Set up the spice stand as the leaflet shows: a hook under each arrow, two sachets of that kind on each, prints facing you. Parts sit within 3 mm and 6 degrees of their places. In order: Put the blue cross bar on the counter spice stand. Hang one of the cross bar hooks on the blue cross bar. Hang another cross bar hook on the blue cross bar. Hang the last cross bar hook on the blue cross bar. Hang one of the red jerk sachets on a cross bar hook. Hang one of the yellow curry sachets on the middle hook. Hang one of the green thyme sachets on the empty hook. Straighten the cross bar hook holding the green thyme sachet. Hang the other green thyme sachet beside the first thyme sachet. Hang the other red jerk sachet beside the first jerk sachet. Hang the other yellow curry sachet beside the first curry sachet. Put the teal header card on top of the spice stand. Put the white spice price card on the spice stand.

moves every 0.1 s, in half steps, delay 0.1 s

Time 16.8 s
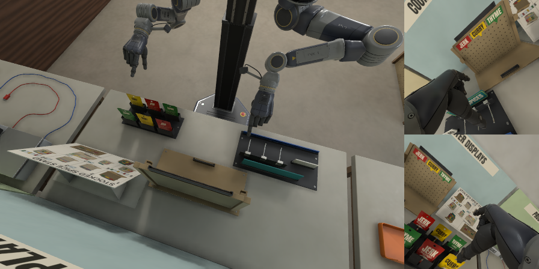C563 R433648403483587453480450416072t515488623i515606624m506544575r490540567l479539560e466661509 L550664346494598480530521593072t515512623i515394624m506456574r490460567l479461560e638600379

Re531546437
Re530542434
Re527536433
Re525530436
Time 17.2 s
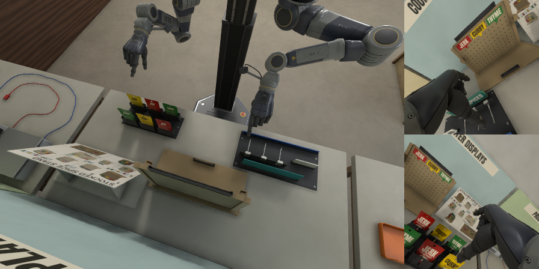C563 R433648403483587453480450416072t515488623i515606624m506544575r490540567l479539560e473672496 L550664346494598480530521593072t515512623i515394624m506456574r490460567l479461560e638600379

Re515518458
hold
hold
hold
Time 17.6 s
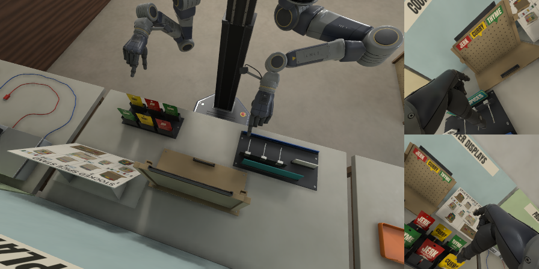C563 R434648403483587453480451415072t515488623i515606624m506544575r490540567l479539560e477676486 L550664346494598480530521593072t515512623i515394624m506456574r490460567l479461560e638600379

hold
R502500501499500497500
R505504498
R508506497498500495500
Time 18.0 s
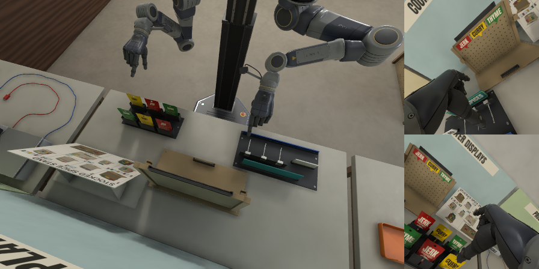C563 R434649403484587453479451416072t515488623i515606624m506544575r490540567l479539560e477676487 L550664346494598480530521593072t515512623i515394624m506456574r490460567l479461560e638600379

R510506494497500492500e509502496
R511508492497500489500e510502498
R514510491496500486500e515504492
R515508488496500486500e519504485
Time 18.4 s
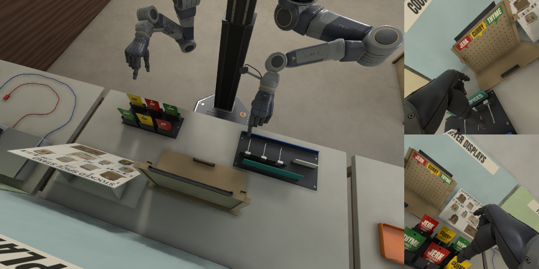C563 R436650401490587451476450417072t515488623i515606624m506544575r490540567l479539560e480677485 L550664346494598480530521593072t515512623i515394624m506456574r490460567l479461560e638600379

R520508483494498486500e520504483
R522506480492498485500e520506479
R523504478492498485500e519506476
R522500475491498482500e519506472
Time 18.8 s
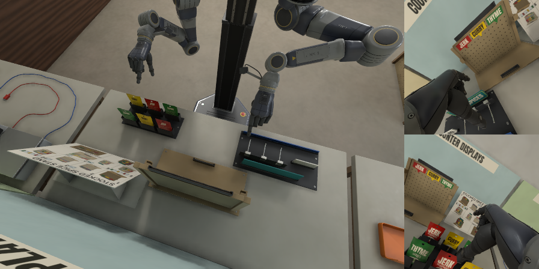C563 R441652396501585447471450419072t515488623i515606624m506544575r490540567l479539560e484678481 L550664346494598480530521593072t515512623i515394624m506456574r490460567l479461560e638600379

R524494472490498481500e517504468
R524490467489496483500e516504465
R523484465487496486500e513504462
R523478465487496486500
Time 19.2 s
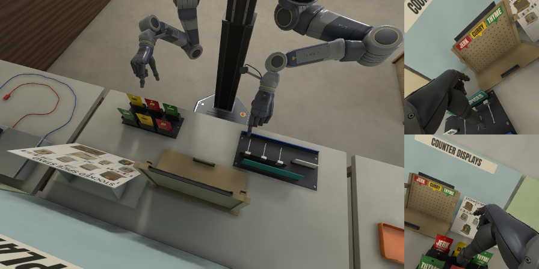C563 R448650387514579440466447422072t515488623i515606624m506544575r490540567l479539560e489679473 L550664346494598480530521593072t515512623i515394624m506456574r490460567l479461560e638600379

R521472464487494486500
R521466461485494490500
R519462460486494493500e492500455
R515458463487492495500e483500455
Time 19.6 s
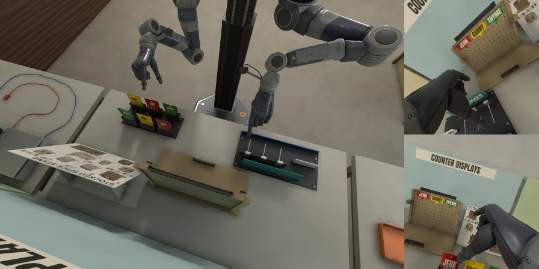C563 R453643378523571433465442426072t515488623i515606624m506544575r490540567l479539560e489680463 L550664346494598480530521593072t515512623i515394624m506456574r490460567l479461560e638600379

R512452464486492497500e475498453
R514452465488492498500e472496458
R512452468490494502500e468494463
R510454472493494505500e461494466
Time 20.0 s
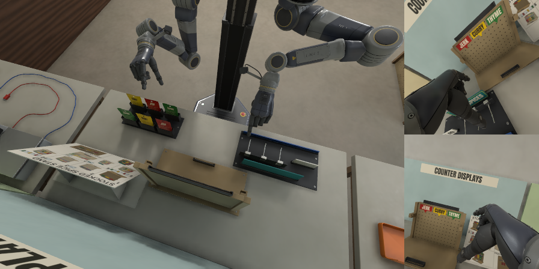C563 R455634371528565429467437429072t515488623i515606624m506544575r490540567l479539560e484679456 L550664346494598480530521593072t515512623i515394624m506456574r490460567l479461560e638600379

R510458473494494508500e455492470
R508462477494494511500e451492477
R506468480498494512500e449490482
R505476482501496512500e446486487
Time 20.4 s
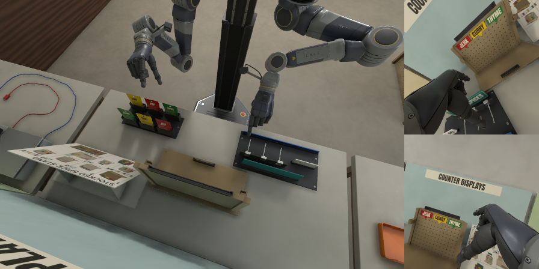C563 R457624364526564428477432431072t515488623i515606624m506544575r490540567l479539560e472677448 L550664346494598480530521593072t515512623i515394624m506456574r490460567l479461560e638600379

R504484484504496514500e444486495
R502492488506496514500e443484501
R498500490508498515500e444482507
R496508491510500515500e445482510
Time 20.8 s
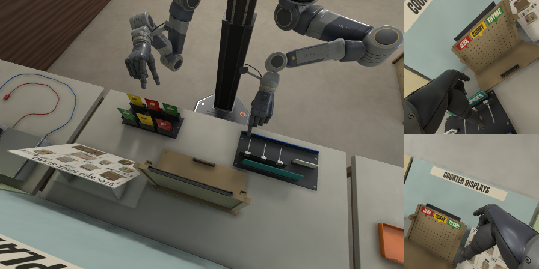C563 R457622360520570432486433427072t515488623i515606624m506544575r490540567l479539560e459673448 L550664346494598480530521593072t515512623i515394624m506456574r490460567l479461560e638600379

R494514494512500515500e447480515
R490520497513502514500e449480519
R488524501513502514500e454480523
R487528502514502512500e458480523
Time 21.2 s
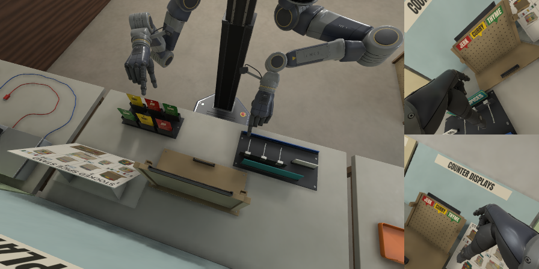C563 R455627359512578438491439421072t515488623i515606624m506544575r490540567l479539560e450670450 L550664346494598480530521593072t515512623i515394624m506456574r490460567l479461560e638600379

R485532503515502510500e462480525
R483532507515504510500e465480524
R482532509515504510500e469482524
R484532509514504507500e474482523
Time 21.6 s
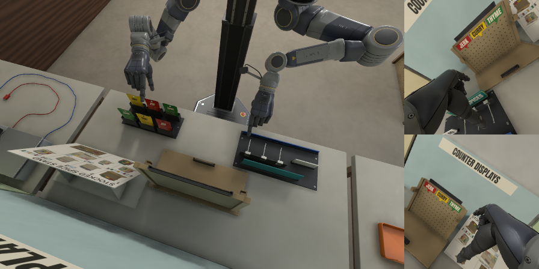C563 R451634360504585447494448415072t515488623i515606624m506544575r490540567l479539560e442666456 L550664346494598480530521593072t515512623i515394624m506456574r490460567l479461560e638600379

R485528510512504507500e479484523
R486524509511502506500e482486517
R489520508509502505500e485490515
R492516507507502504500e489492512
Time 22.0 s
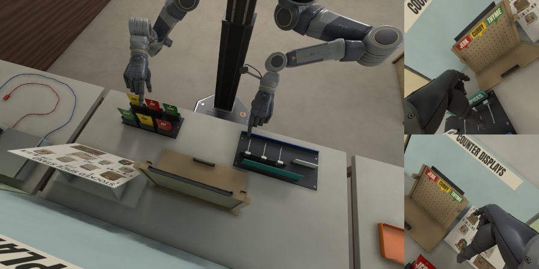C563 R447641362499589455494455411072t515488623i515606624m506544575r490540567l479539560e437662461 L550664346494598480530521593072t515512623i515394624m506456574r490460567l479461560e638600379

R494510506e491494509
R497506505502502501500
hold
hold
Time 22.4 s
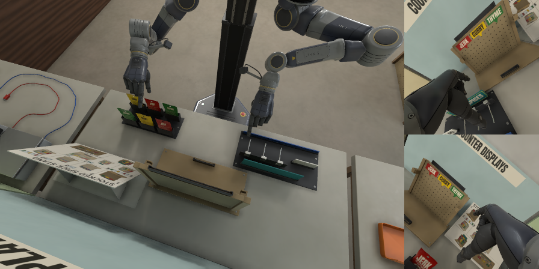C563 R446643363497591458494458410072t515488623i515606624m506544575r490540567l479539560e435661463 L550664346494598480530521593072t515512623i515394624m506456574r490460567l479461560e638600379

hold
Re487486507
Re466466523
Re452450531
Re449440532
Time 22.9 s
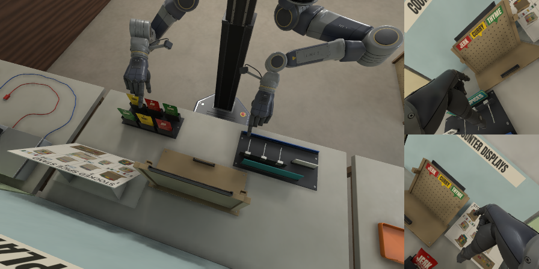C563 R446643363497591458494458410072t515488623i515606624m506544575r490540567l479539560e429655467 L550664346494598480530521593072t515512623i515394624m506456574r490460567l479461560e638600379

Re452434531
Re456430529
Re459426526
Re464422522
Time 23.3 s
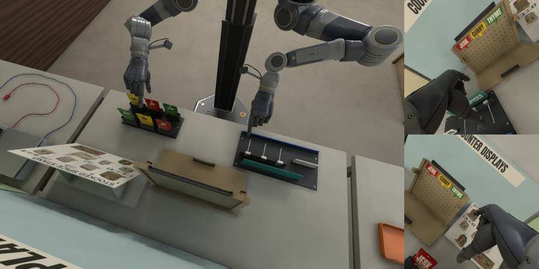C563 R446643363497591458493458410072t515488623i515606624m506544575r490540567l479539560e421644473 L550664346494598480530521593072t515512623i515394624m506456574r490460567l479461560e638600379

Re467418519
Re472416515
Re477412508
Re482416509
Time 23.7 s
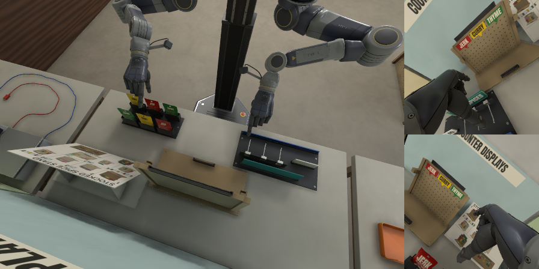C563 R446643363497591458493458410072t515488623i515606624m506544575r490540567l479539560e413621478 L550664346494598480530521593072t515512623i515394624m506456574r490460567l479461560e638600379

Re488418501
Re494442499
hold
hold
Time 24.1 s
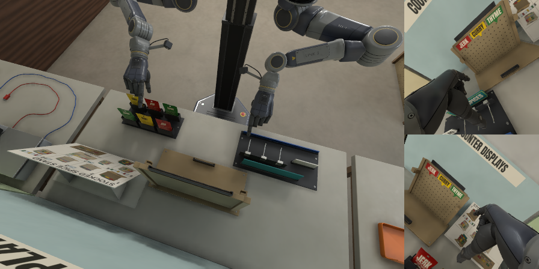C563 R446643363497591458493458410072t515488623i515606624m506544575r490540567l479539560e411609478 L550664346494598480530521593072t515512623i515394624m506456574r490460567l479461560e638600379

hold
hold
Rt500507502i500493502 L514510503t500493502i500507502
R501498503500498500500t500512502i500489502 L530520502499498497500t500488502i500511502
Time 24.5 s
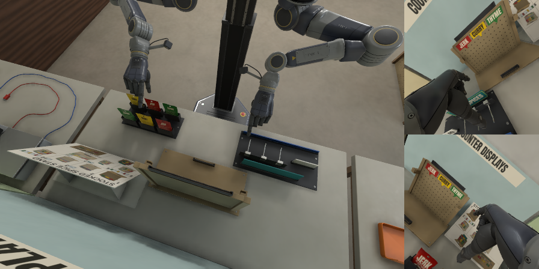C563 R446643363497591458494458410072t515488623i515606624m506544575r490540567l479539560e411609478 L550664346494598480530521593072t515512623i515394624m506456574r490460567l479461560e638600379

Rt500511501i500488501 L550534504497496494500t500489501i500512501e528510528
Rt500510500i500489500 L565546505495496493500t500490500i500511500e535514541
Rt500508499i500490499 L574552505497494492500t500492499i500510499e542518549
Rt500510500i500489500 L577554504497494492500t500490500i500511500e536516551
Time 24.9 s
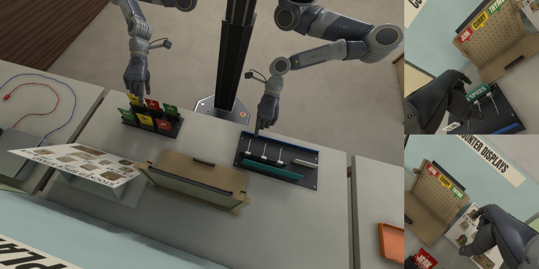C563 R446643363497591458494458410049t515503625i515589626m506544575r490540567l479539560e411608478 L562673347499598478528521593049t515497625i515411626m506456574r490460567l479461560e647604389

Rt500511500i500488500 L578554503496494491500t500489500i500512500
Rt500511500i500488500 L578554503497494489500t500489500i500512500
Rt500510500i500488500 L577554504497494489500t500490500i500512500
Rt500509500i500488500 L577556504496494491500t500491500i500512500e524518553
